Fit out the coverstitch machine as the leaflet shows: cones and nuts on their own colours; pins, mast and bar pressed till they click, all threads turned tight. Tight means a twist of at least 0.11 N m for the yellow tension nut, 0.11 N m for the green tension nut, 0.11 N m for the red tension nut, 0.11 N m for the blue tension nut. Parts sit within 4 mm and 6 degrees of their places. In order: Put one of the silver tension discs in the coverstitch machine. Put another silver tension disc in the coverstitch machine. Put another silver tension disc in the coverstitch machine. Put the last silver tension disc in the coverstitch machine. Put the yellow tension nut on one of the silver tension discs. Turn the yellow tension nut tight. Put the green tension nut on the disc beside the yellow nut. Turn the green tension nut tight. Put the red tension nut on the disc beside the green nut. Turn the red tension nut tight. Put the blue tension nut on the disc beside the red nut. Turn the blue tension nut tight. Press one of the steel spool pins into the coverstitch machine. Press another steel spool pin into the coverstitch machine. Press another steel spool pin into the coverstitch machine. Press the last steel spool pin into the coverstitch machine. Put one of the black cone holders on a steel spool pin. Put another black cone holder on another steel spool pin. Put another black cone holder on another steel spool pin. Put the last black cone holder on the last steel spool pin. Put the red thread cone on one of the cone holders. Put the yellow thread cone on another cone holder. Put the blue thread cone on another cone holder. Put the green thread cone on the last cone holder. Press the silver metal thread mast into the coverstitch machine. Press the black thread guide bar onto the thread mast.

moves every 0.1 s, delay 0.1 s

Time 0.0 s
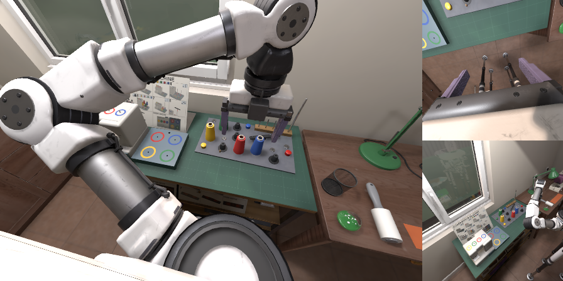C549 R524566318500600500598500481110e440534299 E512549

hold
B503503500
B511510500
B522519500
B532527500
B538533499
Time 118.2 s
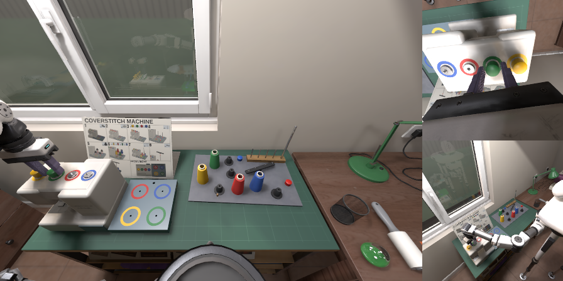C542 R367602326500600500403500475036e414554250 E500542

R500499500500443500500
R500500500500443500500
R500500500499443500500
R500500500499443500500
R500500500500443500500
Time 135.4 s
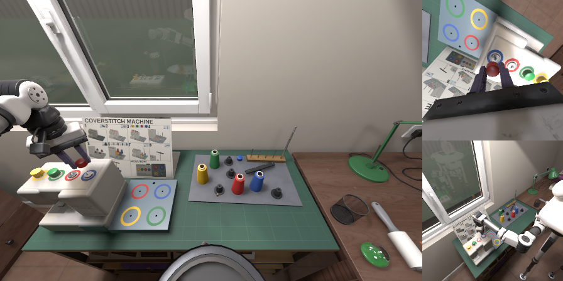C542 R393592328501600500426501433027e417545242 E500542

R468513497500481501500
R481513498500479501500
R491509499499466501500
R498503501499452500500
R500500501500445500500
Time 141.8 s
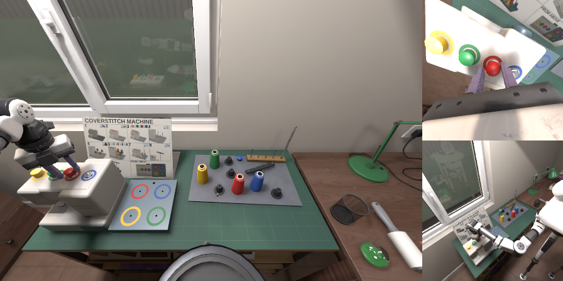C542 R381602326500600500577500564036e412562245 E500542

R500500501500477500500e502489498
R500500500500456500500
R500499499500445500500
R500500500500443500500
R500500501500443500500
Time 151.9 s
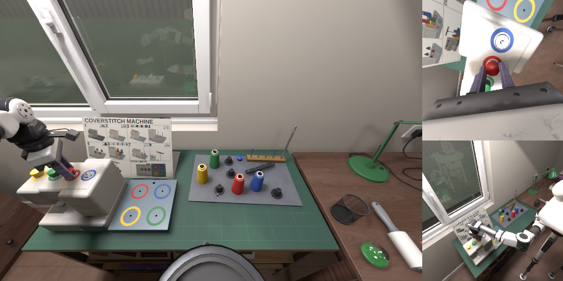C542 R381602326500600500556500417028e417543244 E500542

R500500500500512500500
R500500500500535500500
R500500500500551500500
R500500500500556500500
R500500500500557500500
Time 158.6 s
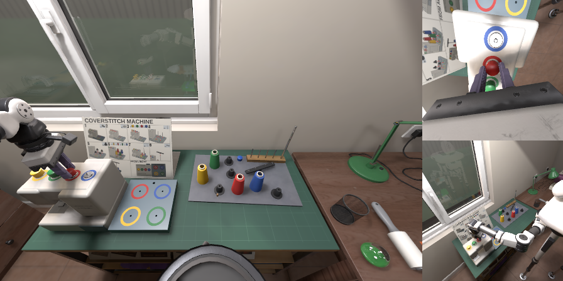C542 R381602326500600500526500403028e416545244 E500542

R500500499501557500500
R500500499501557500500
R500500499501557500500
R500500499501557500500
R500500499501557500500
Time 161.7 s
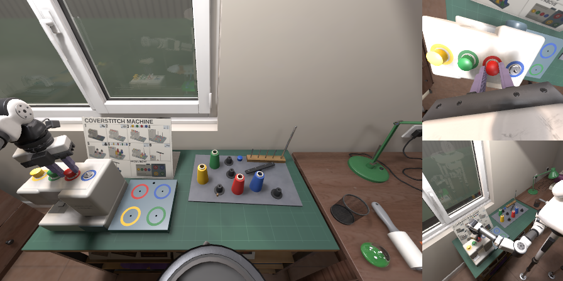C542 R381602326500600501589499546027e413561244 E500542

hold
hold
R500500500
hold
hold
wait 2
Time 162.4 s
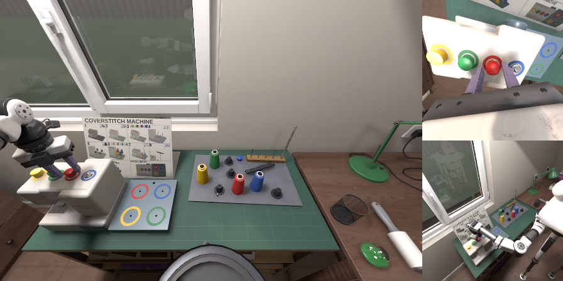C542 R381602326500600500589499545040e413561244 E500542

hold
R500501501
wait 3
R501489500
R503479501
R513478505
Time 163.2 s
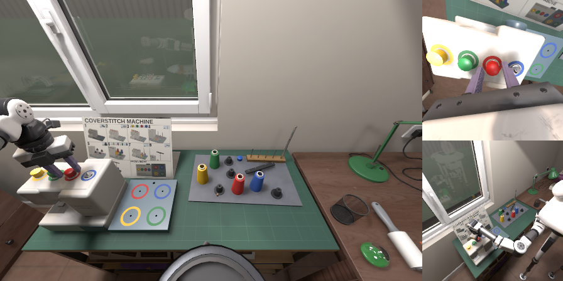C542 R381600326501600500589499546040e413561245 E500542

R524484509499499500506e503487503
R537491515499497500500e503488504
R546497519500496500500
R550501520500496500500
R550503520500495500500
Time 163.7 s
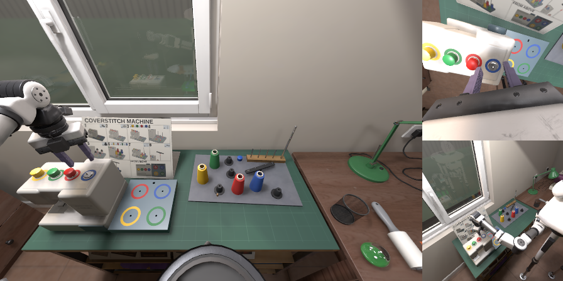C542 R396593333500600500587500549046e414555247 E500542

R550506520500494500500
R551507521500493500500
R550508520500493499500
R550509520500493499500
R550510520500492500500
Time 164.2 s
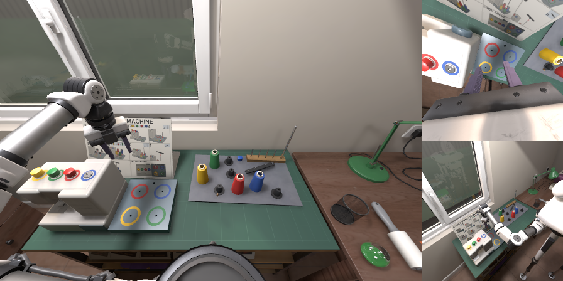C542 R422596344500600500581500558046e414553256 E500542

R550511521500491500500
R550511520500491499500
R550512520500491499500
R549512520500491500500
R549513520500491500500
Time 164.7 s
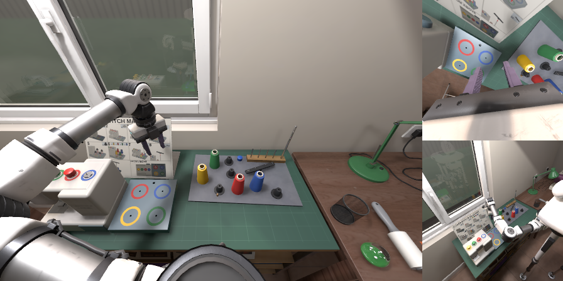C542 R449602356500600500571500570046e418553272 E500542

R549514520500490500500
R549514520500490500500
R549514520501490500500
R549515519501491500500
R548516519500491499500
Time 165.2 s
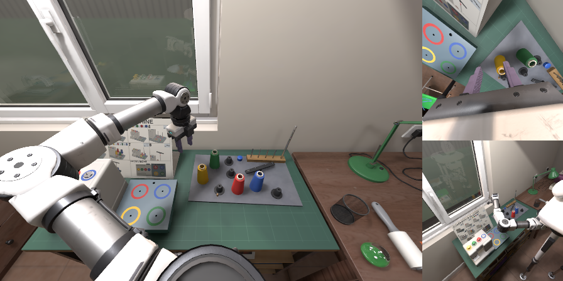C542 R475609367499600500557501582046e426553292 E500542

R548517520500491499500
R548518520501491500500
R548519519501492500500
R548519519500492500500
R547520519500492500500
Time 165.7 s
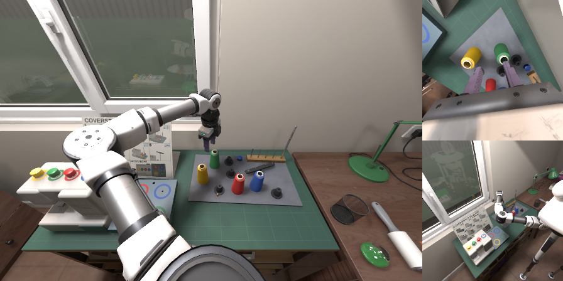C542 R500619378500600500543500590046e440556311 E500542

R546522519500493500500
R546524518501494500500
R545526518501495500500
R543528517500495499500
R538530515500496499500
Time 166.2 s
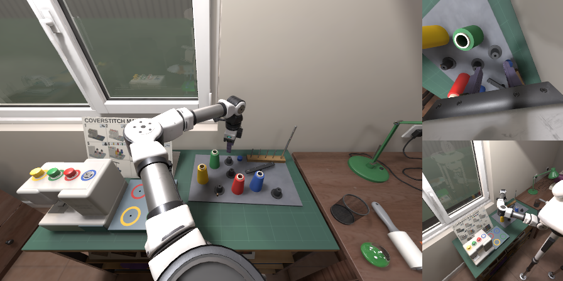C542 R524631388499600500531501595046e460563327 E500542

R531531513501497500500
R520528509501498500500
R511522505
R504512502
hold
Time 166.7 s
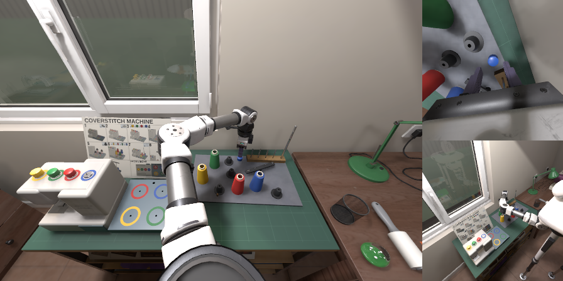C542 R538645394500600500526501596046e474572334 E500542

hold
hold
R499511500
R499522500
R499522500
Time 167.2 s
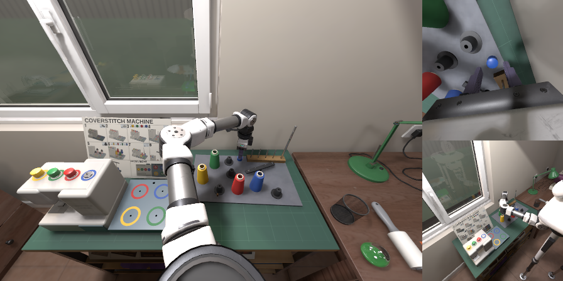C542 R538650394500600500526500596046e474573334 E500542

R500515500
R500511500
R500509500
R500505500
hold
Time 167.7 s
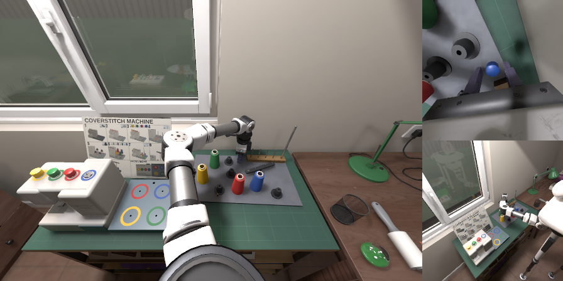C542 R538657394500600500526500596046e475577334 E500542

hold
R500500500500499500495
hold
R500500500500500500500
R500500500500501500495
R500500500500500500495
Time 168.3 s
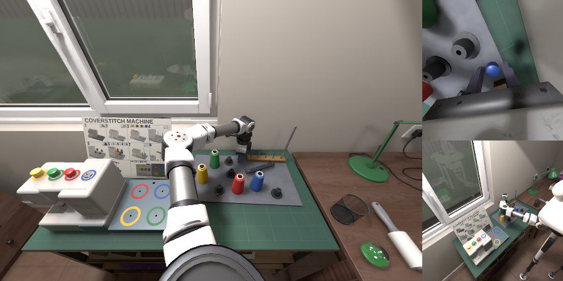C542 R538657394500600500526500597041e475577334 E500542

R500500500500500500495
R500500500500500500495
R500500500500500500495
R500500500500500500495
R500500500500500500495
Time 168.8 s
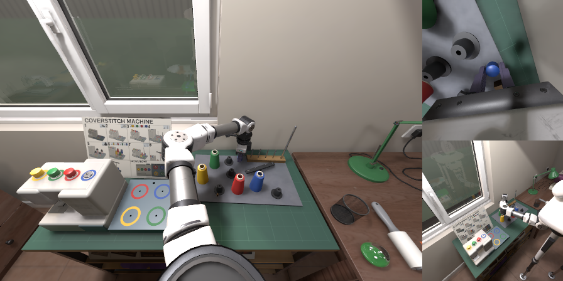C542 R538657394500600500526500597029e475577334 E500542

hold
R500500500500500500495
hold
R500500500500500500504
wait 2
R500489500500496500500
R499481499500492500500
R499484499500494500500
hold
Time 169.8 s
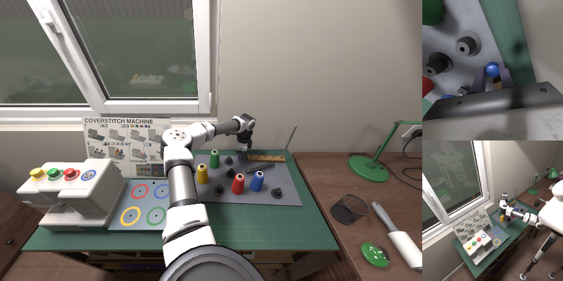C542 R538653394500600500521500598028e474575334 E500542

hold
hold
R495484498500492500500
R488468495500484500500
R480461492500481500500
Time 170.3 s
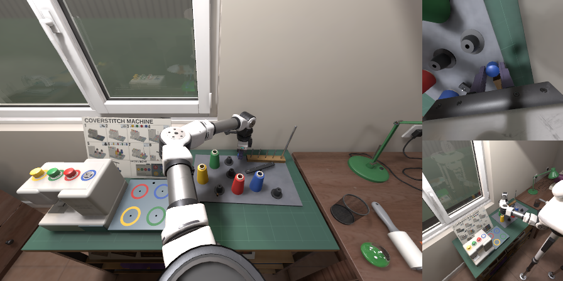C542 R538649394500600500515500599028e473573334 E500542

R474465488500482500500
R470468487500482500500
R467470486499482500500
R466473485499481500500
R465475484499481500500
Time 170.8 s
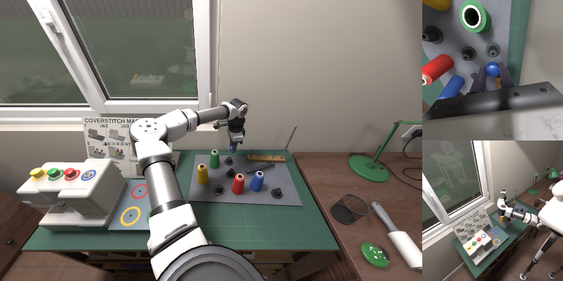C542 R524631387500600501481499598028e459561326 E500542

R463477483499482501500
R462478483499482501500
R462480483500481500500
R462481484500481500500
R461482483500482500500
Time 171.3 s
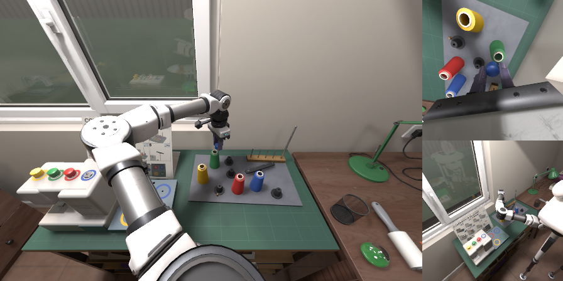C542 R505619378500600500448500586028e443552313 E500542

R461483483499482500500
R460483482499482500500
R460484482499482500500
R460485482500481500500e479498468
R460486482500481500500e478507469
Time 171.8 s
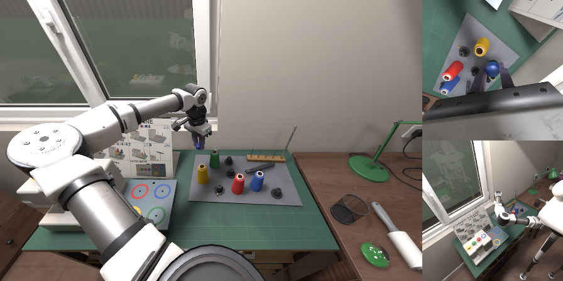C542 R484609368500600500423500564028e431545296 E500542

R459487483500482500500e481503468
R459487482499482501500e486495467
R459487482499481501500
R459488482500481500500
R459489482500482500500
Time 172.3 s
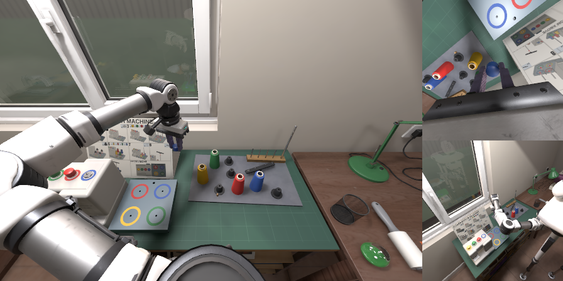C542 R462602358500600500406500533028e422545278 E500542

R459490482500482500500
R459490482500482500500
R458490482499481500500
R458491481499481500500e492509475
R458492481500482500500e492513476
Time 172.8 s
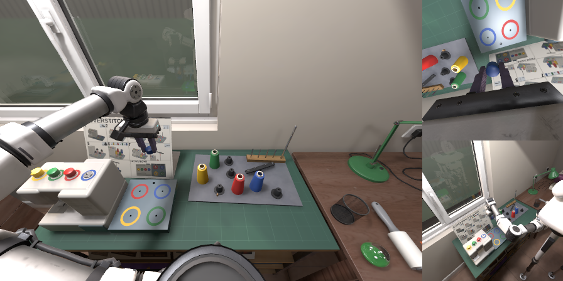C542 R441597348500600500400500500028e419542261 E500542

R458494481500482501500e496505477
R458494481499481501500
R459495482500481500500
R458496482500482500500
R458498481500482500500
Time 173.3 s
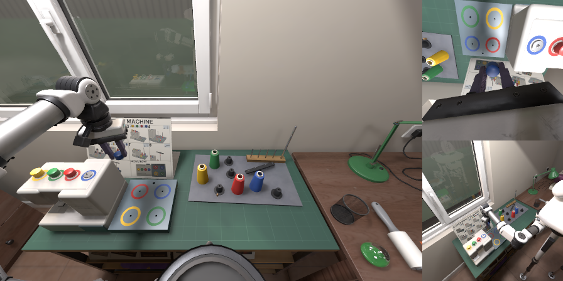C542 R418593338500600500406500466028e417544248 E500542

R459500482500482500500
R462504483500481501500
R468507486500481501500
R478510490500482500500
R487511495500480500500
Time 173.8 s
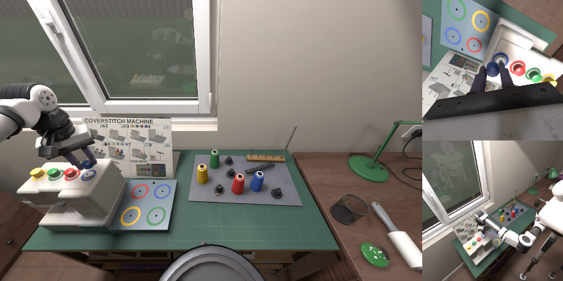C542 R398594328500600500423500436028e417545241 E500542

R494508498499466500500
R499503500499452500500
R500500500500445501500e501496500
R500499500500444500500e499502499
R500500500500443500500
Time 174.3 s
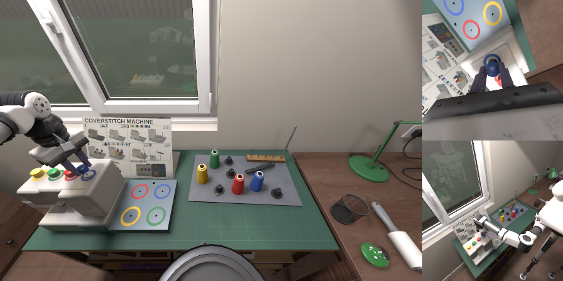C542 R395597327500600500482500402028e417543240 E500542

R501500500499443500500e501498501
R501500500499443500500e500501500
R500500500500443500500
R500500500500444500500e503492500
R500500500500447500500e500501500
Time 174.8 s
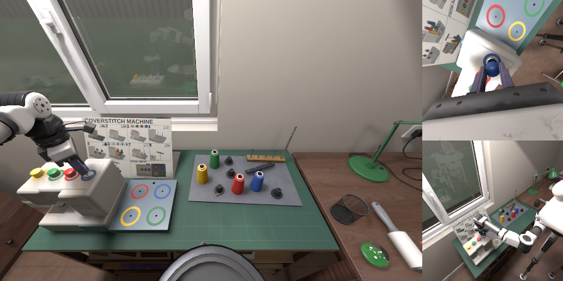C542 R395597326500600500576500435028e418542240 E500542

R500500500500466499500
Re498505500
R500500500500498500500
R500500500
hold
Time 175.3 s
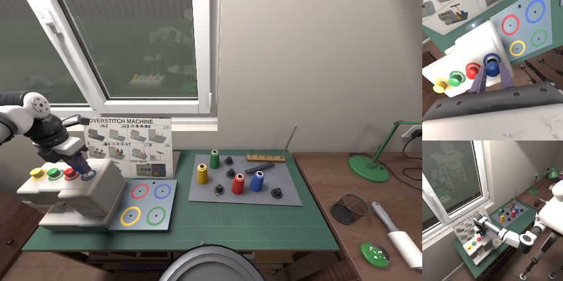C542 R395597326500600500598500480028e418543240 E500542

R500501500
R500505501
R500510501
R500511501
R500509500
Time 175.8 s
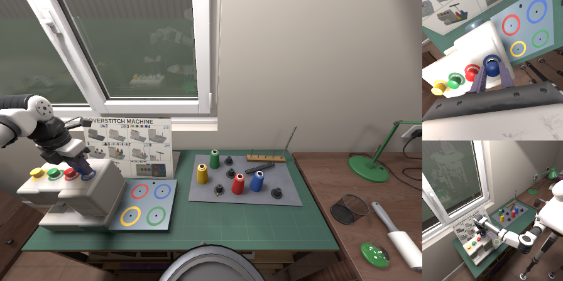C542 R395600327500600500598500480028e417544240 E500542

R500505500
hold
hold
R500500500500522500500
R500500500500544500500
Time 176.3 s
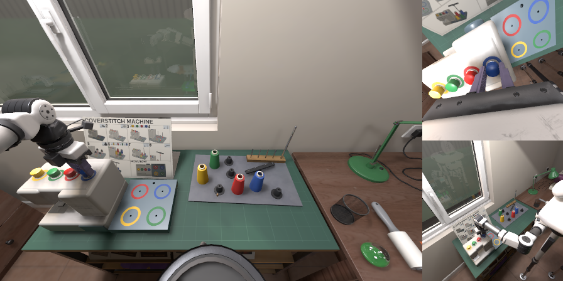C542 R395602327500600500597500477028e417545240 E500542

R500500500500553500500
R499500500500553500500
R499500500500554500500
R499500500501554500500
R499500500501554500500
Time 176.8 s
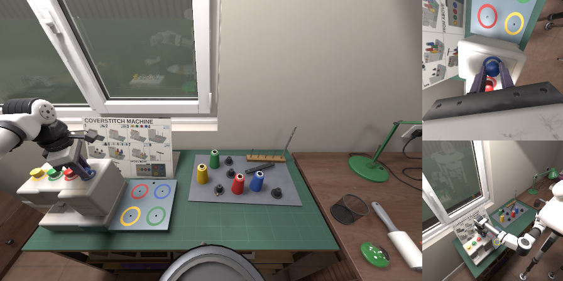C542 R395602327500600500536500407028e415550240 E500542

R499500500501554500500
R499500500501554500500
R499500500501554500500
R499500500501554500500
R499500500501554500500
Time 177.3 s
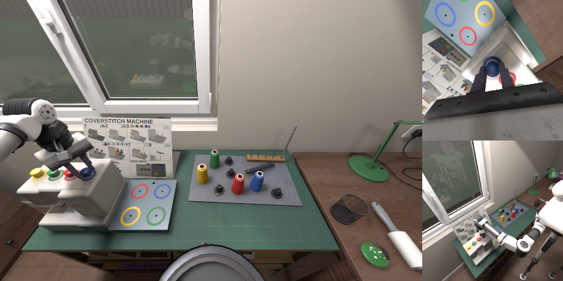C542 R395602327500600500442500419028e414555240 E500542

R499500500501554500500
R499500500501554500500e498511500
R499500500501554500500
R499500500500554499500
R500500500500554500500e501493500
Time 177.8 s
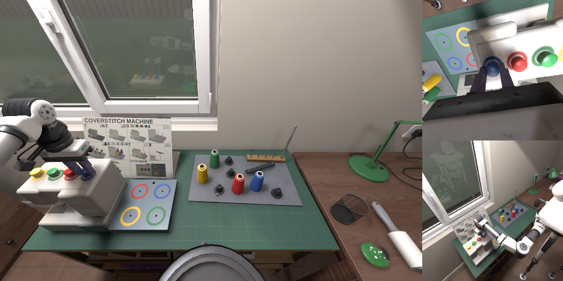C542 R395602327500600500400500505028e413559240 E500542

R500500500501554500500
R500500500500554500500
R500500500500554500500
R500500500500554500500
R500500500500554500500e501494500
